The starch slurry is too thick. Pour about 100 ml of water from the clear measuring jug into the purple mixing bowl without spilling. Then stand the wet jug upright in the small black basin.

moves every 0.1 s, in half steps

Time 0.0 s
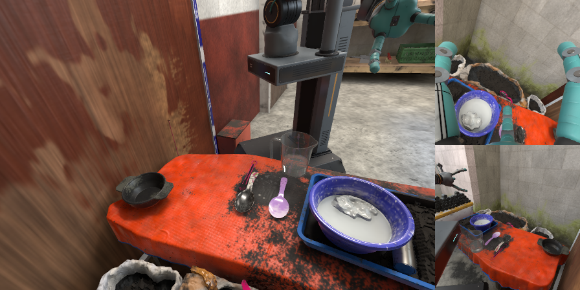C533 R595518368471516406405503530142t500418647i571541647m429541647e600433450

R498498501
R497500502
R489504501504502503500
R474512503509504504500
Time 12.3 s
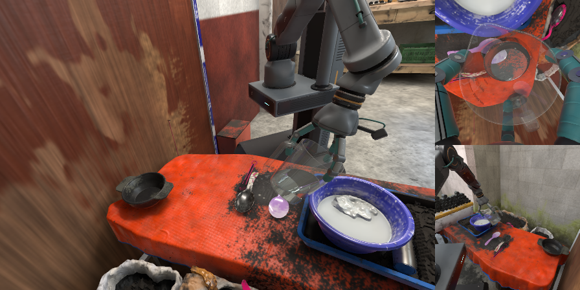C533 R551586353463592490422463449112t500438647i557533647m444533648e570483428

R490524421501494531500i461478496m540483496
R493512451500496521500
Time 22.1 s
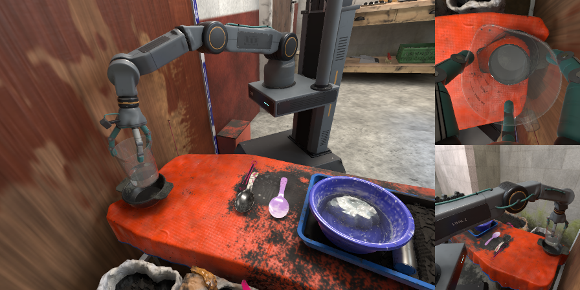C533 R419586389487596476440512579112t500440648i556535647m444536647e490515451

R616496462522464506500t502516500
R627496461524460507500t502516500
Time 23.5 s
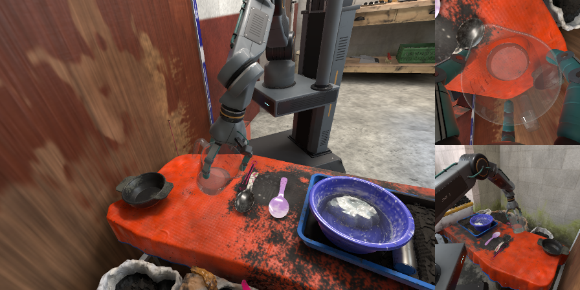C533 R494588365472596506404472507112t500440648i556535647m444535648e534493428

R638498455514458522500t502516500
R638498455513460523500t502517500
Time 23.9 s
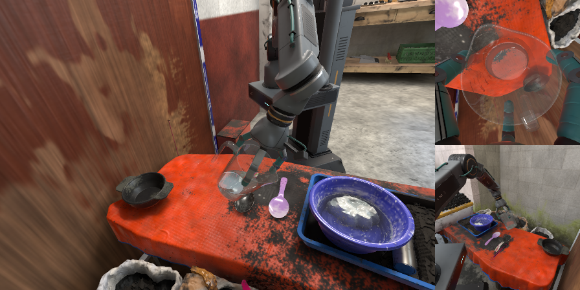C533 R515588357459591505410461484112t500440648i556535647m444535648e550493423

R636500456513458523500t502516500
R636500456513458523500t502516500
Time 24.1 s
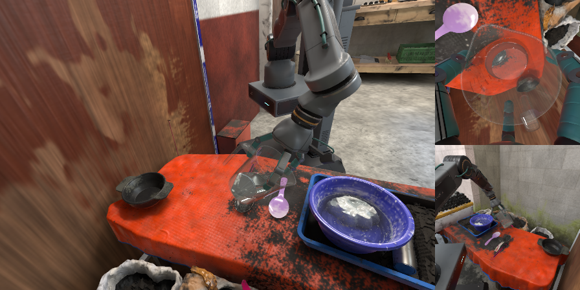C533 R526588354453588503415456472112t500440647i556535647m444535648e558494421

R634500457513458523500t502516500
R630498457511460524500t502516500i457479495
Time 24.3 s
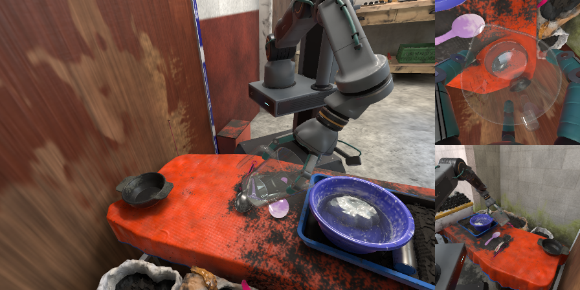C533 R536588350448585500421452461112t500440647i556534647m444535648e566496420

R615500463509466520500t502516500
R594498471507472517500t502516501
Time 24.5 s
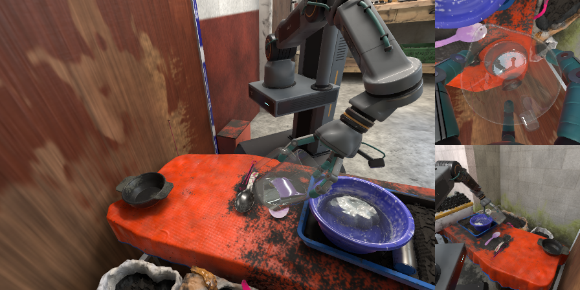C533 R546588347443582497428449453112t500440647i556534647m444535648e573499419

R563498481506482510500t502516501
R534496490504490507500t502516501
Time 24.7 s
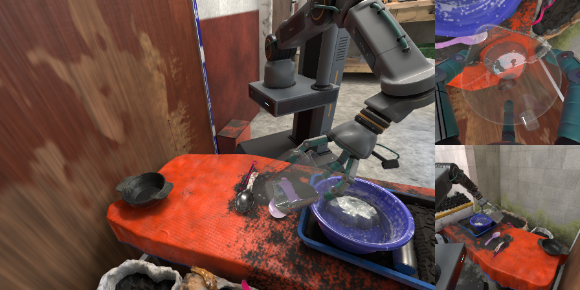C533 R550588346441581496432448449112t500439648i556534647m444535648e578502418

Rt502517500
R503496501499498503500t502517500
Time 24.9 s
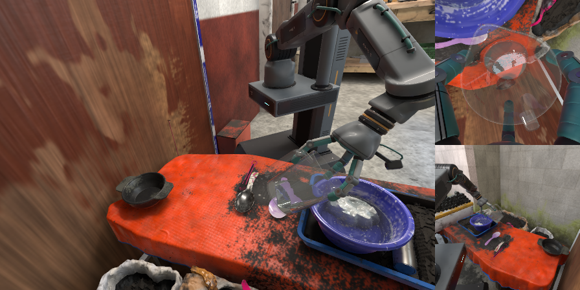C533 R551589345441580496433448447112t500439648i556534647m444535648e579503418

Rt502517500
Rt502517500
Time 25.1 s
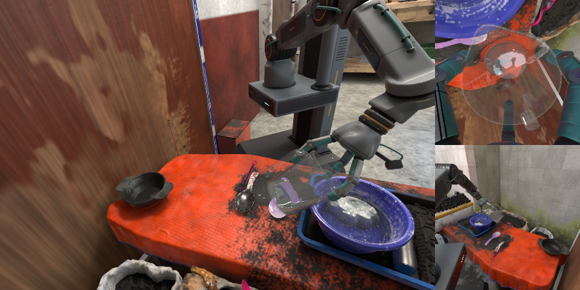C533 R552589345440580495434447447112t500440647i556535647m444535648e579502418

Rt502516500
Rt502516500
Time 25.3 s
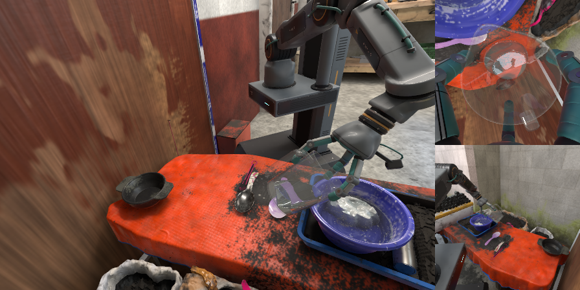C533 R552589345440580495434447447112t500440647i556534647m444535648e579502418

Rt502516500
Rt502516501
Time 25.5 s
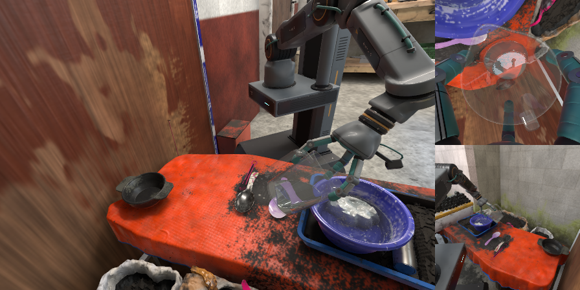C533 R552589345440580495434447447112t500440647i556534647m444535648e579502418

Rt502516501
Rt502516501
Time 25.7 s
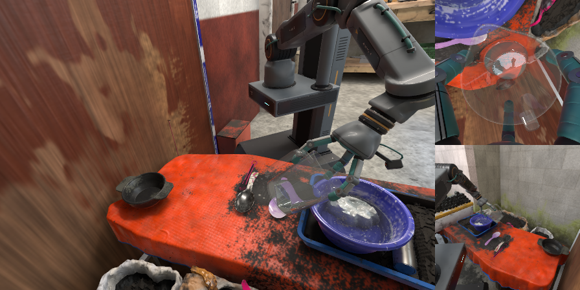C533 R552589345440580495433447447112t500439648i556534647m444535648e579502418

Rt502517500
Rt502517500
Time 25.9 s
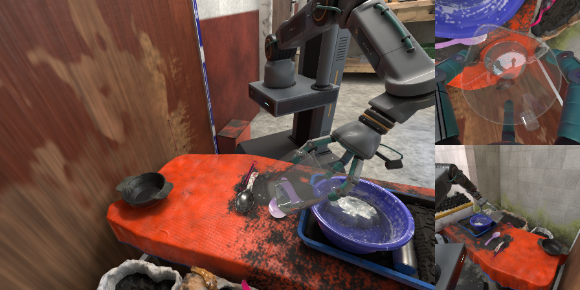C533 R552589345440580495433447447112t500440648i556534647m444535648e579502418

R501498502500500504500t502517500
R504500503500500509500t502516500
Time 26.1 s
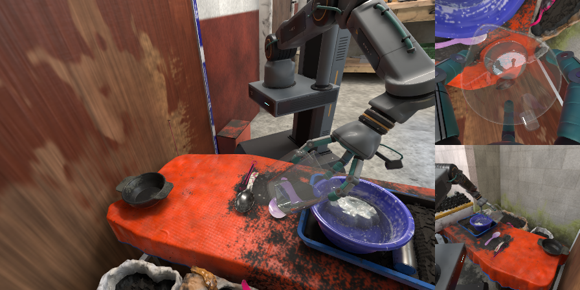C533 R552589345440580495434447447112t500440647i556534647m444535648e579502418

R508502502501500518500t502516500
R513502502502500524500t502516500
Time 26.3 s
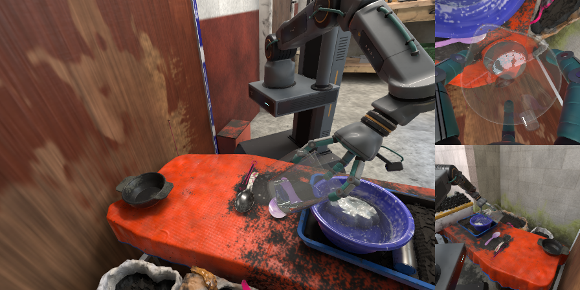C533 R552589345437577495436444447112t500440647i556534647m444535648e580504418

R514504501502500529500t502516501
R514504501502500529500t502516501
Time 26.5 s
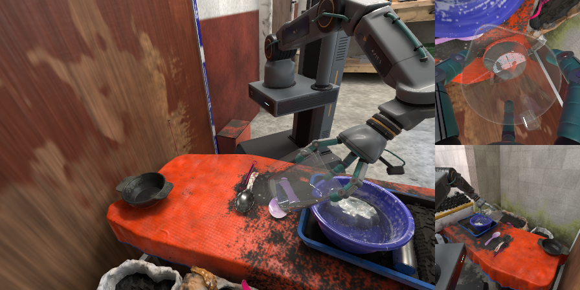C533 R553589345432574496439441447112t500440647i556534647m444535648e583507417

R513500499502500524500t502516501
R510500501502500520500t502517500
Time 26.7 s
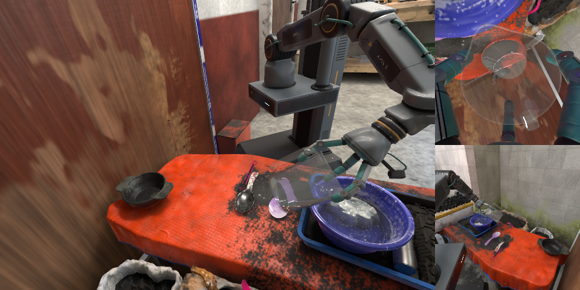C533 R554590345427568496444437446112t500439648i556534647m444535648e585510416

R510498501503500517500t502517500
R508500502502500515500t502517500
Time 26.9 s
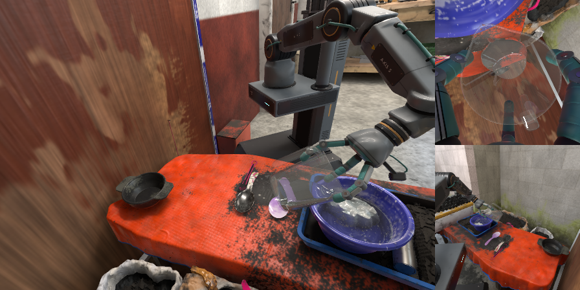C533 R555590345424565497447435446112t500440647i556534647m445535648e587512416

Rt502516500
R503498501499500507500t502516500
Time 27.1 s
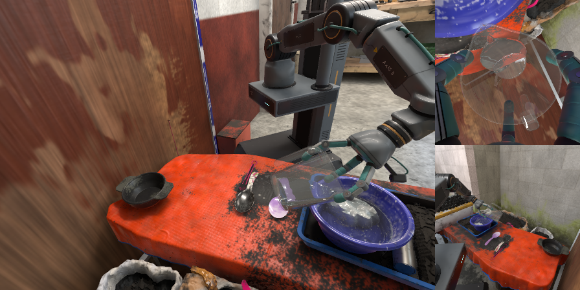C533 R555590345422563497449434446112t500440647i556534647m445535648e588514416

Rt502516500
Rt502516501
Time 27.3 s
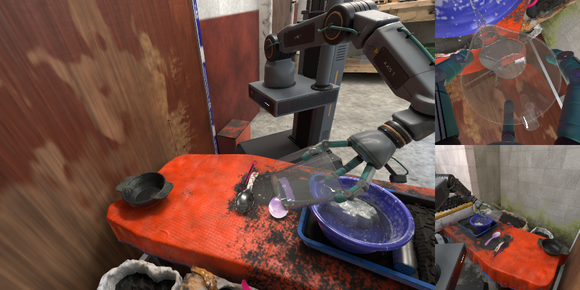C533 R555590345422562497449433446112t500440647i556534647m445535648e588515416

Rt502516501
Rt502516501
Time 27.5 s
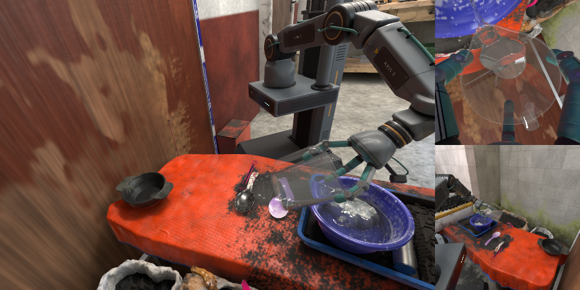C533 R555590345422562497449433446112t500439647i556534647m445535648e588515416

Rt502517500i456480495
Rt502517500
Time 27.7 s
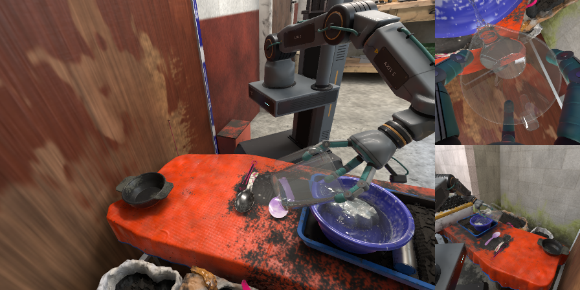C533 R555590345422562497449433446112t500439647i556534647m445535648e588515416

Rt502517500
Rt502516500
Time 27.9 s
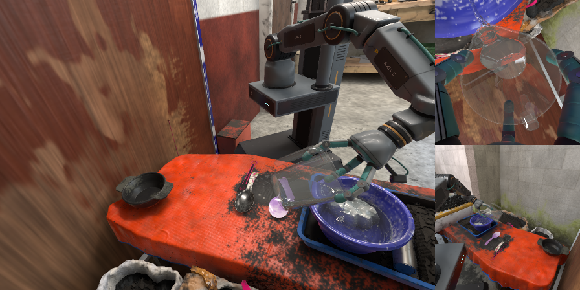C533 R555590345422562497449433446112t500440647i556535647m444535648e588515416

Rt502516500
Rt502516500
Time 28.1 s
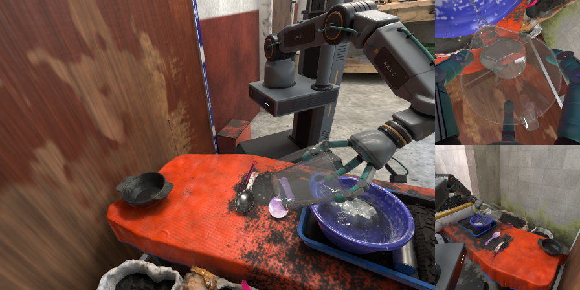C533 R555590345422562497449433446112t500440647i556535647m444535648e588515416

Rt502516501m536489497
Rt502516501
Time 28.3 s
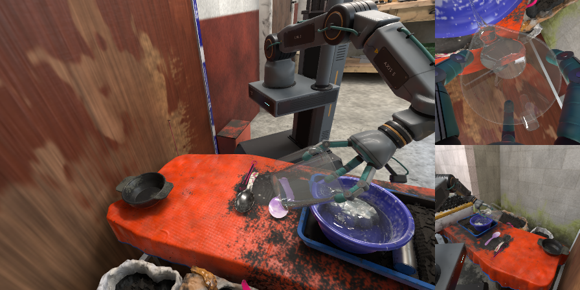C533 R555590345422562497449433446112t500440647i556535647m444535648e588515416

Rt502516501
Rt502517500
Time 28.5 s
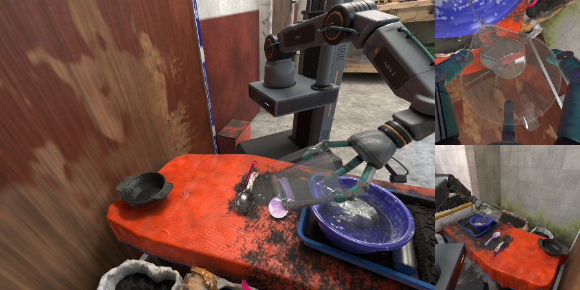C533 R555590345422562497449433446112t500439648i556534647m444535648e588515416

Rt502517500
Rt502517500
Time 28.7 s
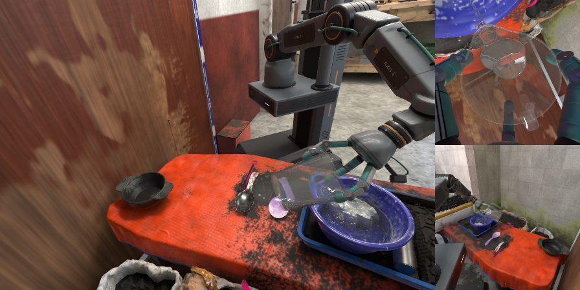C533 R555590345422562497449433446112t500440647i556535647m444535648e588515416

R497496502t502516500
Rt502516500
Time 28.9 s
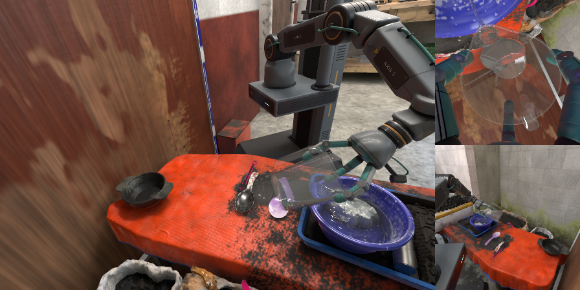C533 R555590345422562497449433446112t500440647i556535647m444535648e588515416

R497496502501500502500t502516500i456479495
Rt502516500
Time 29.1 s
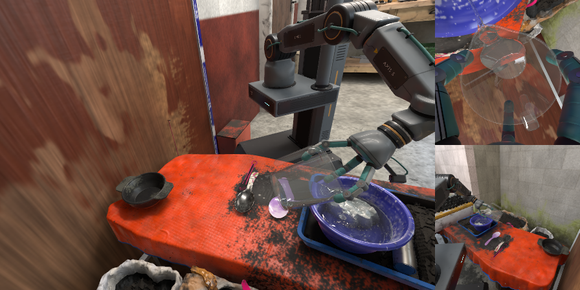C533 R555590345422562497449433446112t500440647i556535647m444535648e588515416

Rt502516501
Rt502516501
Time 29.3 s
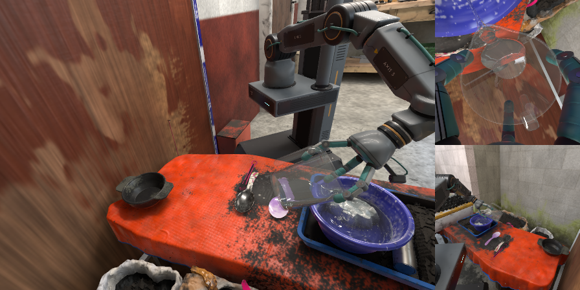C533 R555590345421562497449433445112t500440647i556535647m444535648e588515416

Rt502516500
Rt502517500
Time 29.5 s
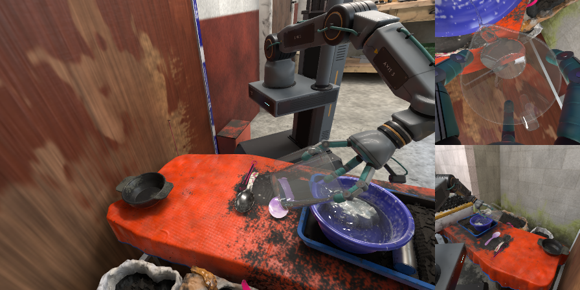C533 R555590345421562497449433445112t500440647i556534647m444535648e588515416

R497496502499498498500t502517500
R495494503499498489500t502516500
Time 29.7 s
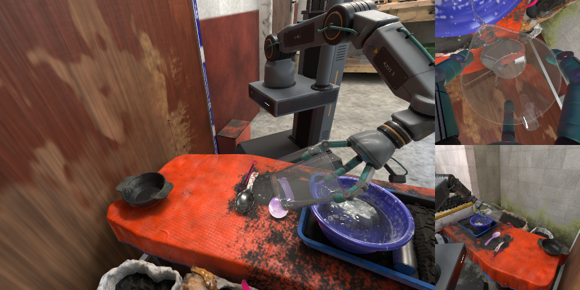C533 R555590345422562496449433445112t500440647i556535647m444535648e588515416

R490488503497500479500t502516500
R484486504496500468500t502516500
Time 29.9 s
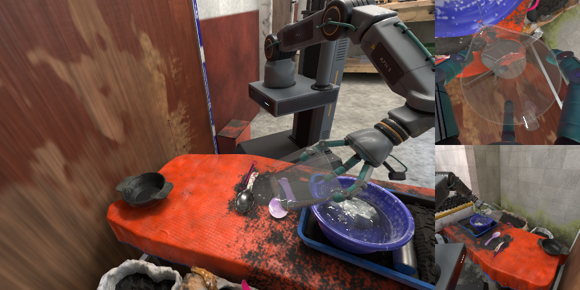C533 R554590345426567496445436446112t500440647i556535647m444535648e587512416

R473484506494502460500t502516501
R462482510494504456500t502516501
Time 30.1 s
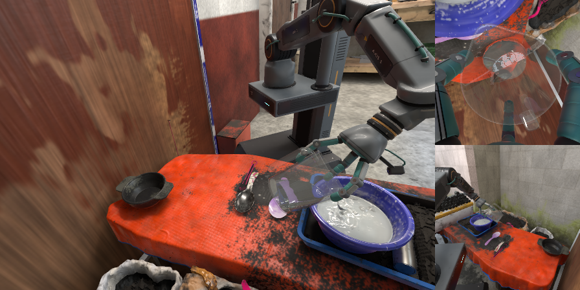C533 R552589345434575495438442447112t500440647i556534647m444535648e583507417

R441482517492512457500t502516500
R416484526489520460500t502516500
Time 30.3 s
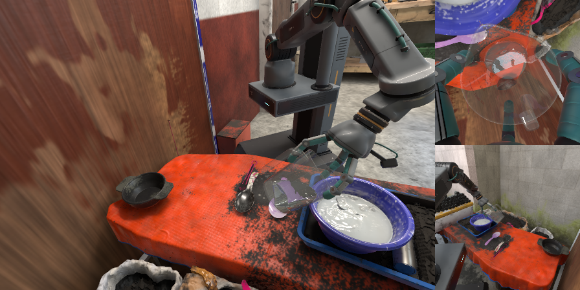C533 R548588347444582495430449450112t500440647i556535647m444535648e578501419

R393486534488530466500t502516500
R377490541486536471500t502516500
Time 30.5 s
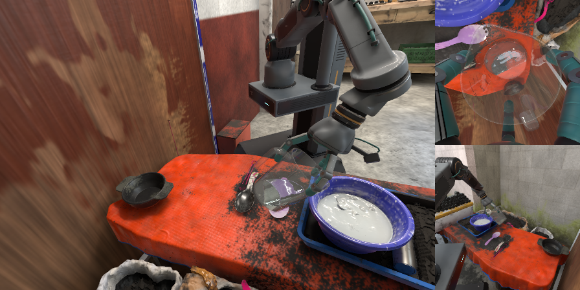C533 R540587349452587497421455458112t500440647i556535647m444535647e570496420

R368492546488540475500t502516500
R363492549488542479500t502516500
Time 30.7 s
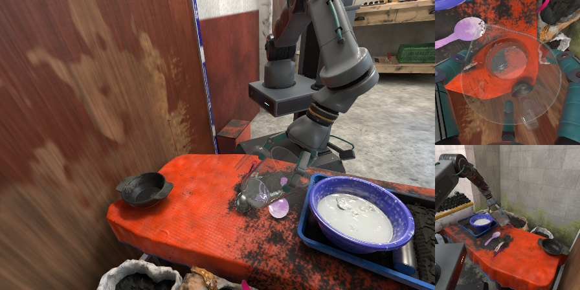C533 R529587353458591499414460468112t500440647i556535647m444535647e563493422

R361494550488544479500t502516500
R360492548489544481500t502516500
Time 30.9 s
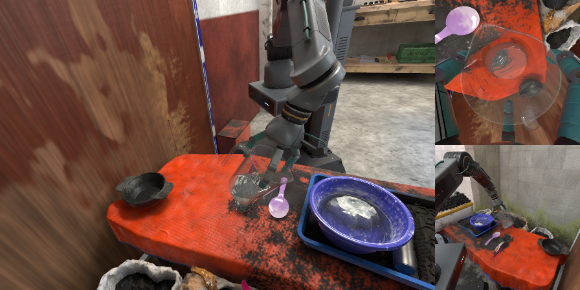C533 R518587357463593501409464480112t500440647i556535647m444535647e555491424

R360494548489544481500t502516500
R360494548489542481500t502516500
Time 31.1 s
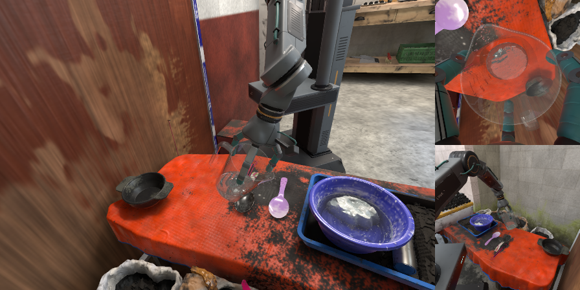C533 R507587360469595502405469493112t500440647i556535647m444535647e547490426

R361494550488542479500t502516501
R361494550487542480500t502516500
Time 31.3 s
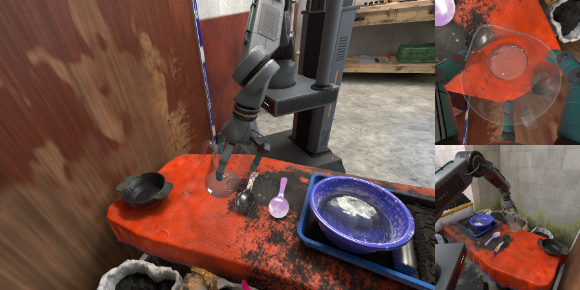C533 R499587363473596502404473501112t500440647i556535647m444535647e539490428

R361492550486544483500t502516500
R362494552485542485500t502516500
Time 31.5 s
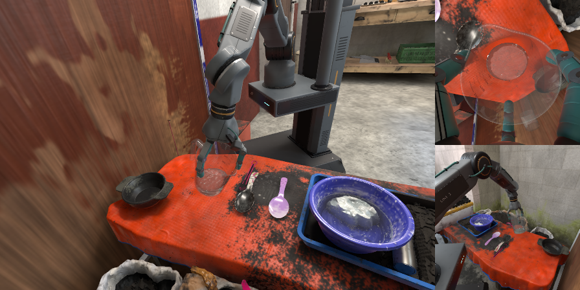C533 R485587368480598501403480517112t500440647i556535647m444535647e531491430

R362494552482542487500t502516500
R362494552479542491500t502516500
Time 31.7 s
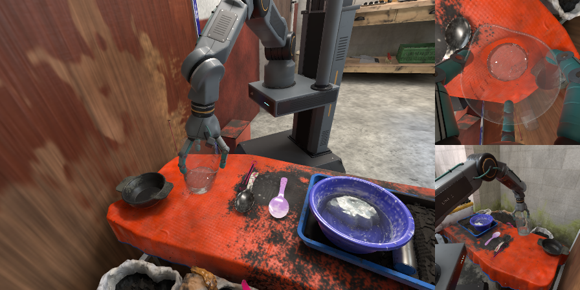C533 R477587371483599499405484526112t500440647i556535647m444535647e523492433

R362494552477542492500t502516500
R362494552478544494500t502516500
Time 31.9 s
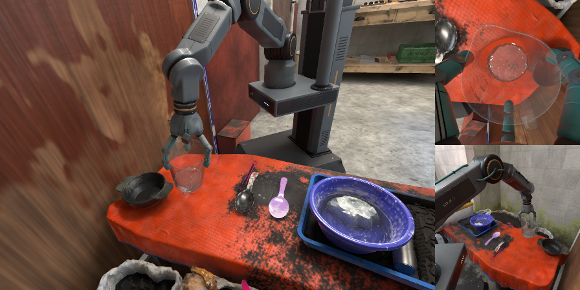C533 R466587374486599495408488538112t500440647i556535647m444535647e517494437

R362494552477544492500t502516500
R362492552478544494500t502516500
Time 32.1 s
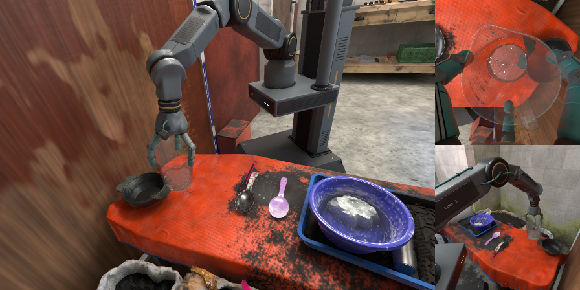C533 R452587379487599490415495552112t500440647i556535647m444535647e510496441

R362494552476542493500t502516500
R362494552476542495500t502516500
